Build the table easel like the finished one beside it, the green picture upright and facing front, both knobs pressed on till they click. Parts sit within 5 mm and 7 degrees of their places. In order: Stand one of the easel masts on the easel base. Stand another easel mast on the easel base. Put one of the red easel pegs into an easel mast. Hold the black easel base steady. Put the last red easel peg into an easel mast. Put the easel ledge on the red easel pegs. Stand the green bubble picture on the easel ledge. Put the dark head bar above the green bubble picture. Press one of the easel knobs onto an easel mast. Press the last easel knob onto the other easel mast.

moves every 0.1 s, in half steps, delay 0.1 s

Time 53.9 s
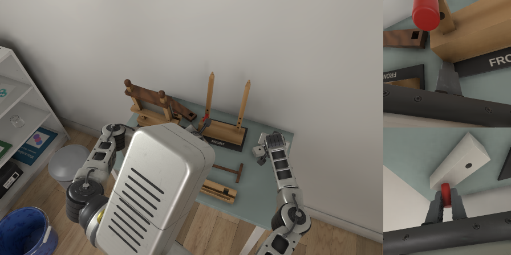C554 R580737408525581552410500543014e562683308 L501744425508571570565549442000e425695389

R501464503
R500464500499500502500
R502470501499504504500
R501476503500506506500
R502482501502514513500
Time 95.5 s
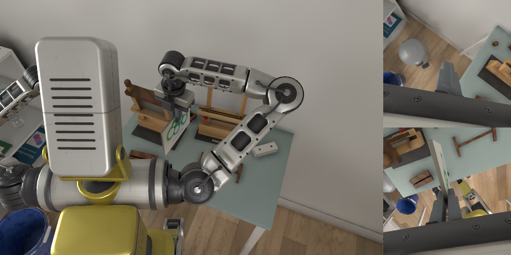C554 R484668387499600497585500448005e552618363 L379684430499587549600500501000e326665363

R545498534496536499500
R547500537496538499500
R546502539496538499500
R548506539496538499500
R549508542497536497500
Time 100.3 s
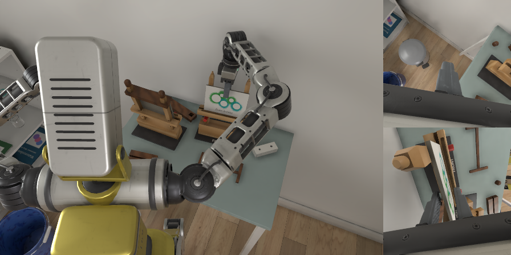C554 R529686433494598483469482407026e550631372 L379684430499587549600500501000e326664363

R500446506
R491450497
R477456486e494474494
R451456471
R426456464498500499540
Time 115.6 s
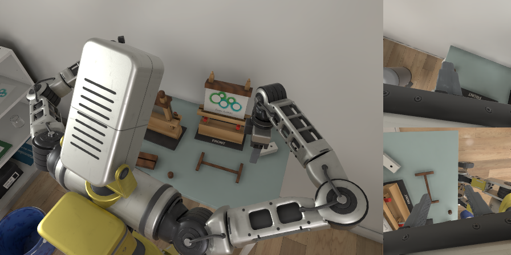C554 R542675359495599486479485403064e566623298 L430699478512588547597501475000e367668412

L484510473495522503540
L477536469494530504540
L474556470494534504540
L478566471495534503537
L484570478495536503500
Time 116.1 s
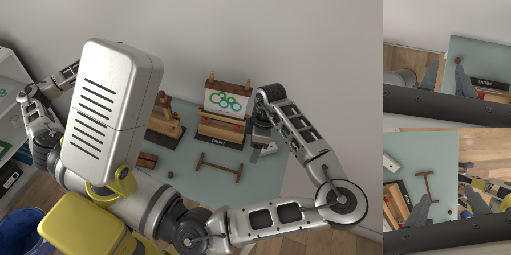C554 R542675359495599486479485404064e566623298 L426705472518590540589502454040e358667407

L493566483496536501500
L503560491497536501500
L510554495497536501500
L519546500498536499500
L526538505499536497500
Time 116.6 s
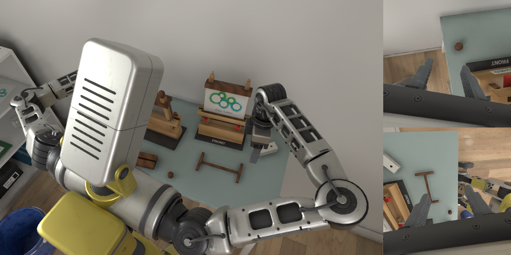C554 R542675359495599486479485404064e566623298 L425721468529591529569501428053e355670404

L533528507501536498500
L537518510501534498500
L528510510501526498500
L517506506501518498500
L508502503
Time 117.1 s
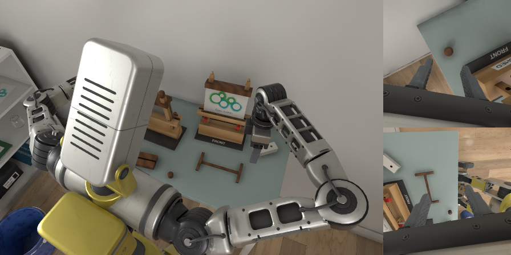C554 R542675359495599486479485404064e566623298 L433729470538591518544500410053e362675407

hold
hold
hold
L505516504
L513532506
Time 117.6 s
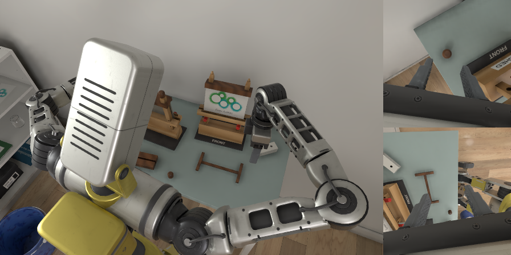C554 R542675359495599486479485404064e566623298 L434729470539591517541500409053e363675408

L520548509
L521556511
L520554509
L518544508
L515530507502500501500
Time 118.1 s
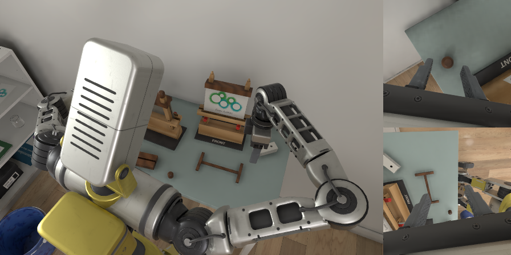C554 R542675359495599486479485404064e566623298 L439742472539591517541500409053e370680409

L509522503
L506512502
hold
hold
L498500499500500500460
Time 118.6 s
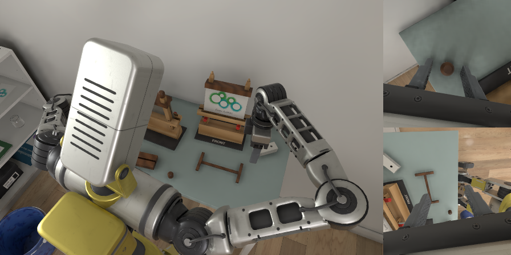C554 R542675359495599486479485404064e566623298 L441746473538591517541500409053e374683410

L498500499500500500460
L500500500500500500462
hold
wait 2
L500482500
L500466500
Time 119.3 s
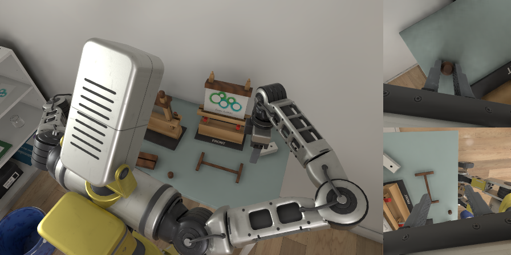C554 R542675359495599486479485404064e566623298 L441746473538591517541500409023e373683410

L501454503
L505446504
L518432502
L530418499
L540410494498498499500
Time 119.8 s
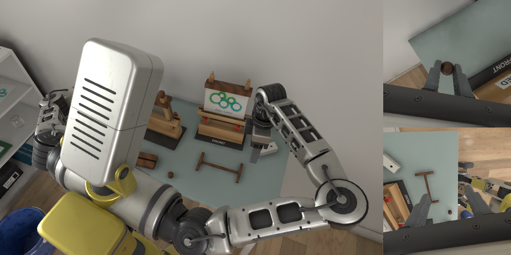C554 R542675359495599485479485404064e566623298 L442733474538591517541500409023e372678411

L547408491498496499500
L552410484499496497500
L555412481499494497500
L558414479496494499500
L561416476496494499500
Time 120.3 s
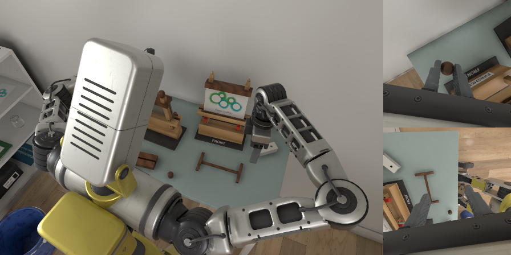C554 R542675359495599485479485404064e566623298 L455709470539590518544499410023e378671416

L564420473496492499500
L567422472496492499500
L567426472496492499500
L569428471496492499500
L572432467496490501500
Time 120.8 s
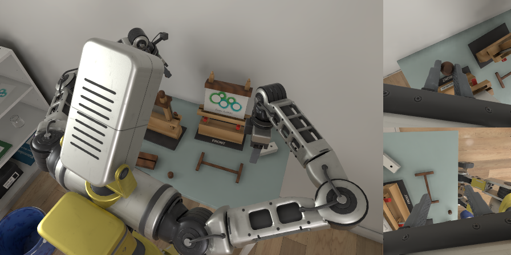C554 R542675359495599485479485404064e566623298 L472687463539591517550495414023e392663421

L574434464493490502500
L576438462493490502500
L577442460495490503500
L579446459494490504500
L581450460494490506500
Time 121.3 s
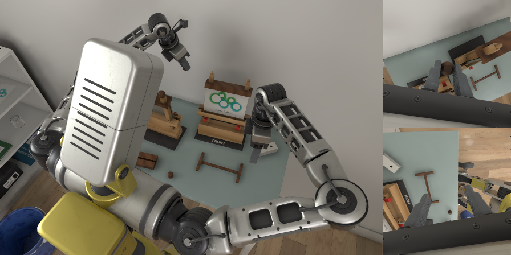C554 R542675359495599485479485404064e566623298 L492670453536592516558492419023e412652421

L582458458491488508500
L575468458491488508500
L558484467494490506500
L537496479496492505500
L518502489497496503500
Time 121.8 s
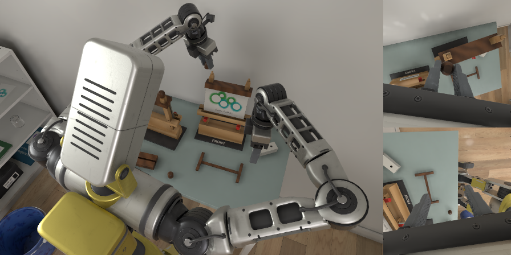C554 R543675359495599486479485404064e566623298 L511660442528595512566490426023e436639412

hold
hold
hold
hold
hold
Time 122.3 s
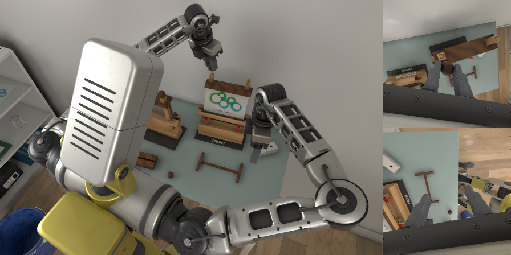C554 R542675359495599486479485404064e566623298 L514660441526596512568490427023e439638410

L499500502
hold
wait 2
L504508512
L507518522
L507522523
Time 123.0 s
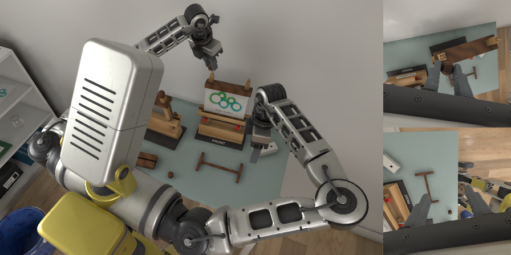C554 R542675359495599486479485404064e566623298 L514661442526596511568490427023e439638410

L506520519
L504514512
L501508503
L501504498
L500504500
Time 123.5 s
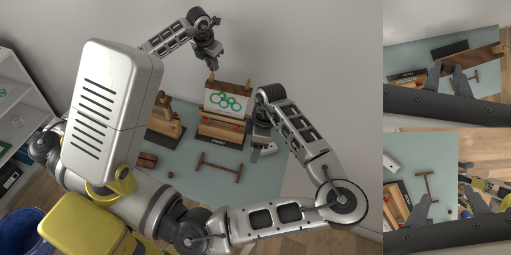C554 R542675359495599486479485404064e566623298 L515665446526596512568490427023e441639409

L500506500
L501506498
L499506497
L498506499
L498508499
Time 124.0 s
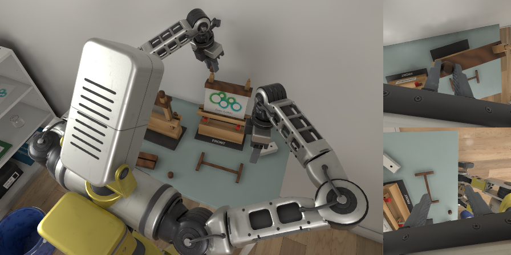C554 R542675359495599486479485404064e566623298 L515667445526596512568490427023e441640409

L501508498
L501512498
L499514497
L499516497
L499516497
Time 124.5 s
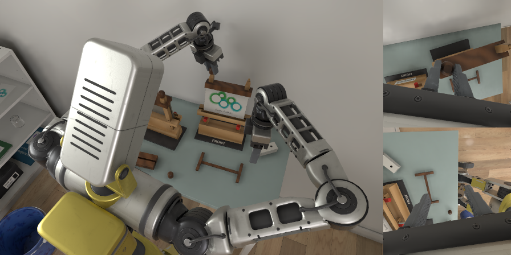C554 R542675359495599486479485404064e566623298 L515669445526596512568490427023e440642410

L499522497
L499526497
L499528497
hold
hold
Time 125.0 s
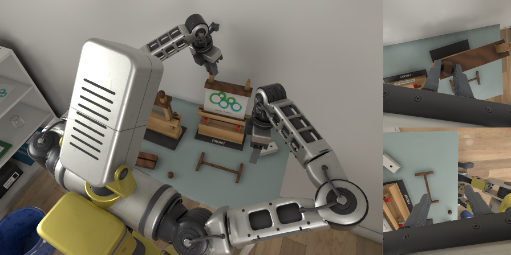C554 R542675358495599486479485403064e566623298 L515670445528595513568490427023e438644412

hold
L500516500
L501510503
L501504503
L501498503
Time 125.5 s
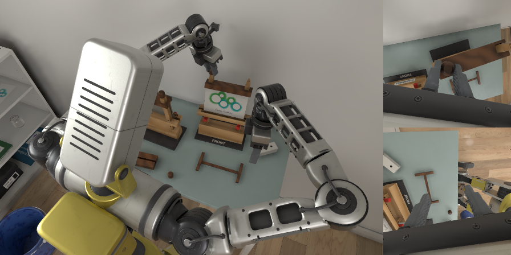C554 R542675359495599486479485404064e566623298 L515670445527596512568490427023e439643411

L499496502
L500496500
hold
hold
L499494502
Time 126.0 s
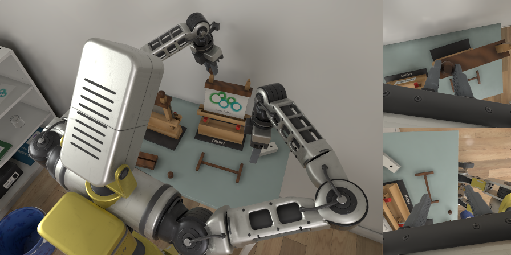C554 R542675359495599486479485404064e566623298 L515670445526596511568490427023e439642410

L501490503
L500498500
L501508498
L499516497
L499516497
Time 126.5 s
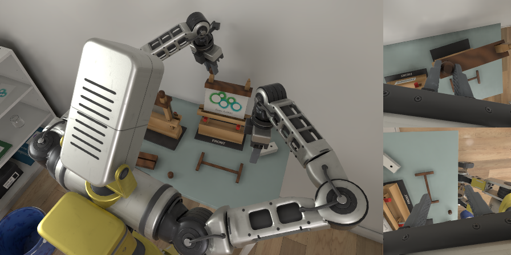C554 R542675359495599486479485404064e566623298 L515669445526596512568490427023e440642410

L499516497
L499522497
L499528497
L499532496
L499532497
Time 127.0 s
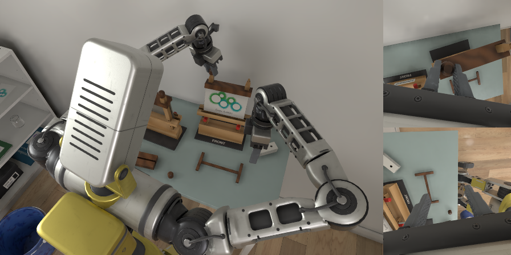C554 R542675358495599486479485403064e566623298 L515670444528595513568490427023e438644412

hold
L500528500
hold
hold
L500520500
L499512502
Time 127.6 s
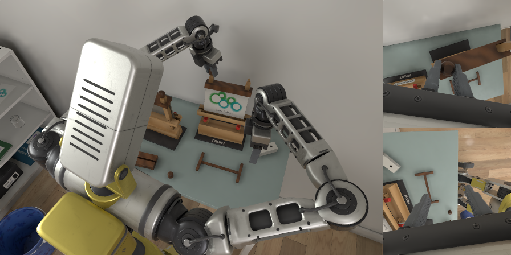C554 R542675358495599486479485403064e566623298 L515671444528595513568490427023e437644412

L501504503
L501498503
L502496501
hold
hold
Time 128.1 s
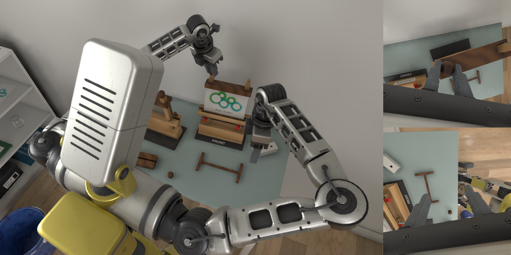C554 R542675359495599486479485404064e566623298 L515671445526596511568490427023e439643411

hold
L500498500
L500502500500500500521
hold
hold
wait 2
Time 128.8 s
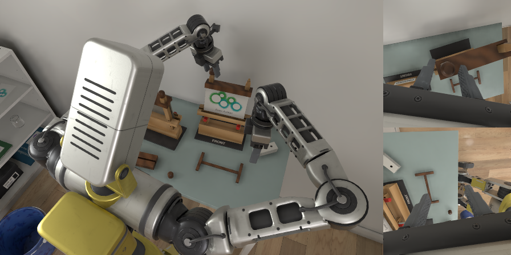C554 R542675359495599486479485404064e566623298 L515671445526596512568491427044e439643411

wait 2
R486512504500500500488 L496486499
R470526507 L493470496
R450548511501498503500 L487456496
R434568514504496508500 L487452496
R424580519504494514500 L487456496
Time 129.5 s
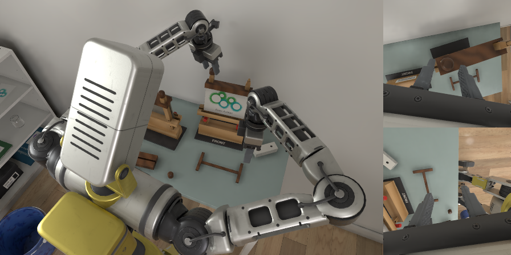C554 R536681360495599486479485403052e566624301 L514666444526596511568490427044e438640411

R419580521506492521500 L492464493
R418580523506490525500 L495480496
R418578525507488528500e499536548
R416578529508488532500e496542549 L500500500
R416576531510488533500
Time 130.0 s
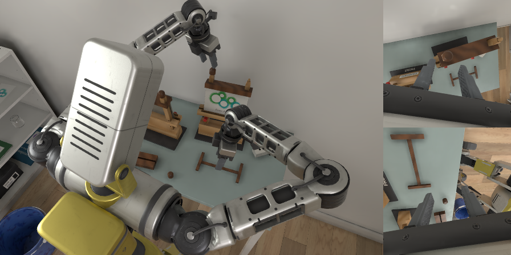C554 R515702366478597489490487401052e566631314 L512658443526596511568490427044e438636410

R415574533509488535500
R415572533511490535500
R416572529511490535500
R422568524512492534500
R441556518511494525500
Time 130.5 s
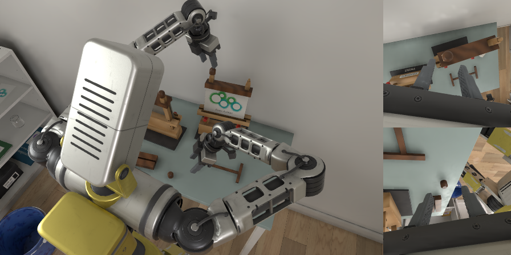C554 R492722374450586493503494400052e564649327 L512658443526596511568490427044e438636410

R461538510508496515500
R481518506504498508500
R495506503
hold
hold
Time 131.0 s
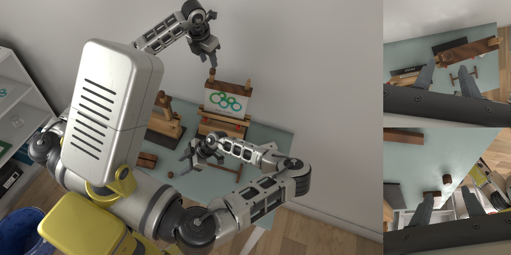C554 R483731377439579495507500400052e562659330 L512658443526596511568491427044e438636410

hold
R490514499
R478530497
R468544495
R463548496501500503500
R465546497
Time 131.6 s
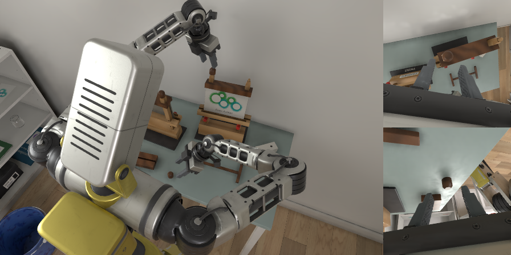C554 R479736376439579495507500400052e559662333 L512658443526596511568491427044e438636410

R471536499
R479526499
R486520497
R494510500
hold
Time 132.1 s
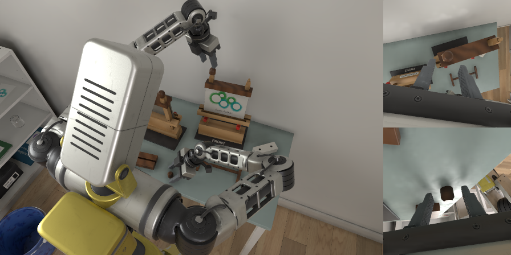C554 R472745375438578496507500400052e555668338 L512658443526596511568491427044e438636410

R500500500
R500500500500500500460
R500500500500500500460
R500500500500500500466
hold
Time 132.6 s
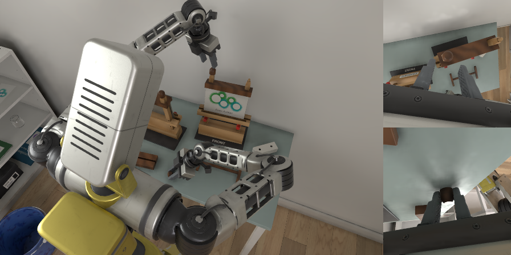C554 R472746376438578496507500400023e555668338 L512658443526596511568490427044e438636410

hold
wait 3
R500480500
R500462500500502500500
R503452503498504499500
R508450507497508501500
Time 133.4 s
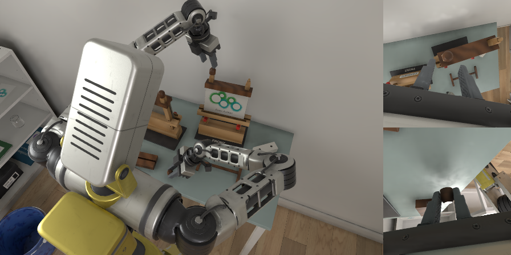C554 R472741376438578496506500400023e556666337 L512658443526596511568490427044e438636410

R521434518496516505500
R536420531494522506500
R546410539494524506500
R551410543494524504500
R554410546494524504500
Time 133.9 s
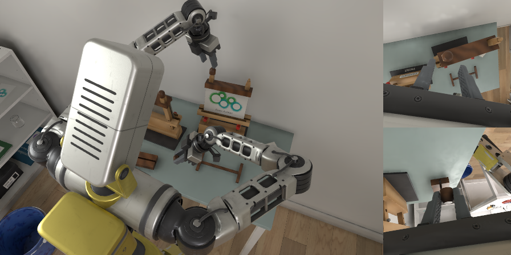C554 R480721383435576504489496401023e561656331 L512658443526596511568490427044e438636410

R557412549495524503500
R559414550495522503500
R560418552495524503500
R562420553496524501500
R564422555496524499500
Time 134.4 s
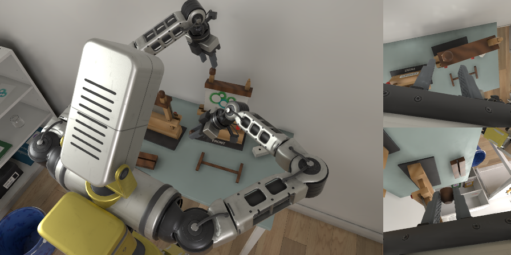C554 R496697396435575515467491406023e565646324 L512658443526596511568490427044e438636410

R567426557496526499500
R569430557496526499500
R573432559494526498500
R574434561495528496500
R578440564495530496500
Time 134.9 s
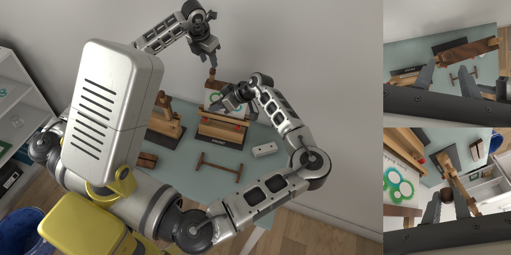C554 R515678411441576526446487417023e563638325 L512658443526596511568491427044e438636410

R579446565494530494500
R583452566492530493500
R583460566492532493500
R578472562492532493500
R572484556492528493500
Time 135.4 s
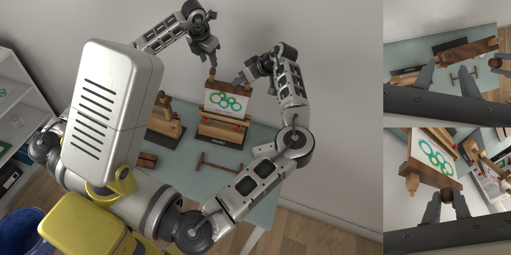C554 R537664428454581536424485436023e555631336 L512658443526596512568491427044e438636410

R555496542494522494500
R537508529496514494500
R520510515
R508506507
hold
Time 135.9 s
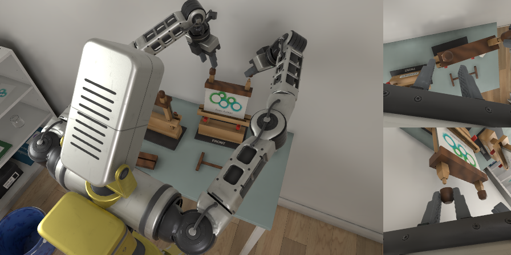C554 R548664436462584538416486448023e543632349 L512658443526596511568491427044e438636410

R500500500
hold
hold
R501504498
R499508496
R500510494
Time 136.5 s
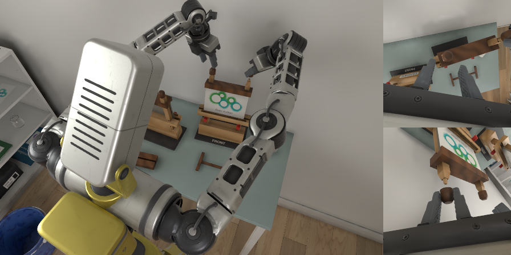C554 R548664436462584538416486448023e543632349 L512658443526596511568490427044e438636410

R499510496
R499512497
R499514497
R499514497
R499514497
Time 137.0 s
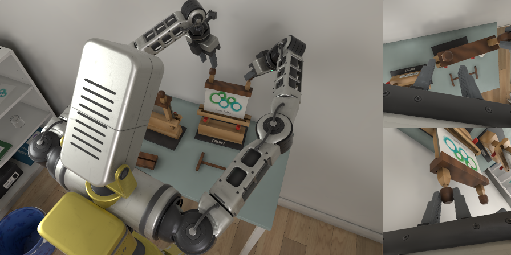C554 R548667435462584538416486448023e547633346 L512658443526596511568490427044e438636410

R499514497
R499514496
R501518496
R501524496
R499530496
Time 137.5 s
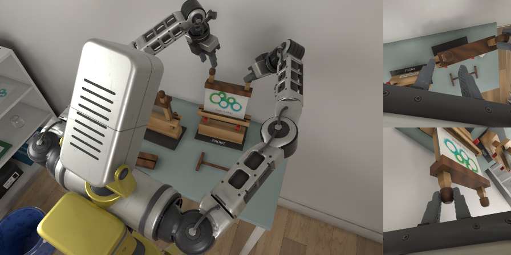C554 R548669434462584539416486448023e549633344 L511658443526596512568490427044e438636410

R499536496
R501536496
hold
hold
R501526498
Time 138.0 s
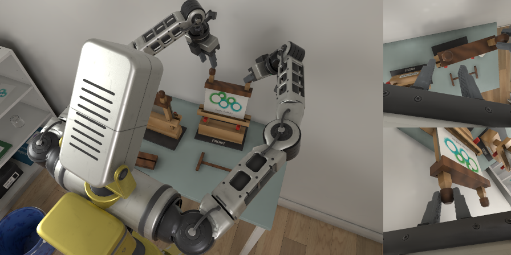C554 R547670434462583541416487448023e550634343 L511658443526596512568490427044e438636410

R501516498
R500508500
R501500503
R501498503
hold
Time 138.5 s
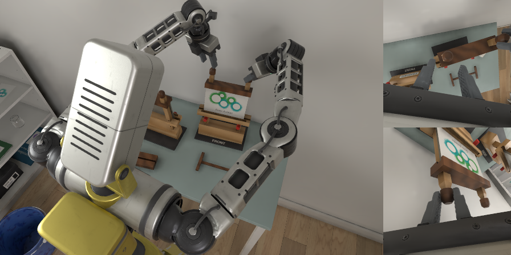C554 R548670434462584538416486448023e549634344 L512658443526596511568490427044e438636410

hold
hold
R500498500500500500521
hold
R501500498
hold
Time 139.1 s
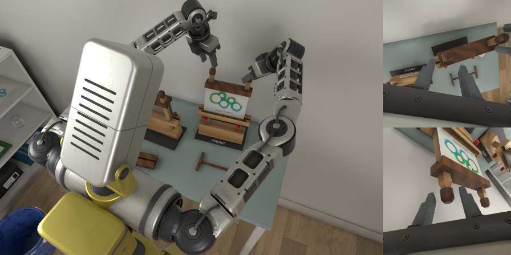C554 R548669434462584538416486448044e548634345 L512658443526596511568490427044e438636410

hold
hold
R506488494
R513474487
R517462482
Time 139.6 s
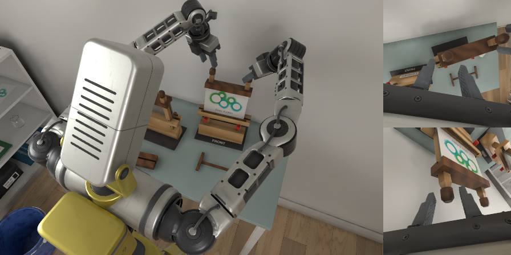C554 R549668433462584538416486448044e548633345 L512658443526596511568490427044e438636410

R518460477
R520468460e528476461
R519478443502500501540e548476432
R526484424502500501540
R530486417500500500540
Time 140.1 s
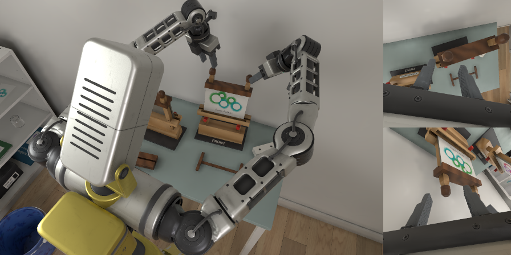C554 R554660423462584539416486448074e554628336 L512658443526596511568490427044e438636410

R525488432498500499526
R515492455
R507496479
hold
hold
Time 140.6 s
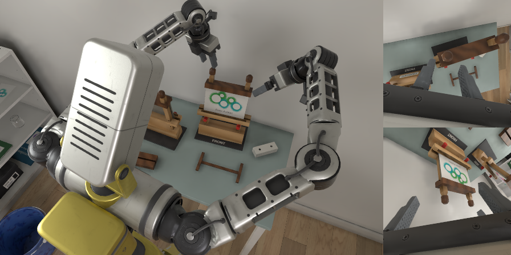C554 R558657410462584538416486448110e562626320 L512658443526596511568490427044e438636410

hold
L492492491499500504540
L479484480497500509540
L458476462496500513540
L441470449493498515526e456480517
L443462451497500503500e435470522
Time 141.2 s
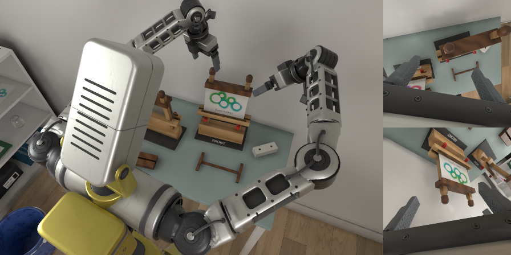C554 R558657410462584538416486448110e562626320 L507655439520597510568493427098e436635411

L454456461503500492500e430468521
L470466475504500489500e440480514
L486478487504500489500e459486507
L495490496503500492500
hold
